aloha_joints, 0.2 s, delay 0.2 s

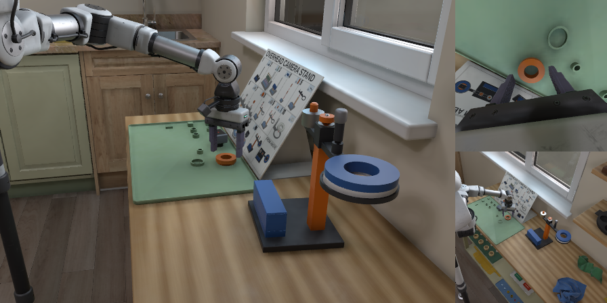R joints -79 89 106 94 92 74 -73, 683 290 42, 0 0 -100, -84 54 0, 70. Torso joints 681. Base. Camera 630 -788 492, 5 92 -39, 100 -5 1
[-1.382, 1.555, 1.854, 1.641, 1.607, 1.291, -1.269, 0.63, 0.681, 0.000, 0.000, 0.000]

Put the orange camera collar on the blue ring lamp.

[-1.380, 1.524, 1.866, 1.626, 1.637, 1.281, -1.265, 0.63, 0.681, 0.000, 0.000, 0.000]
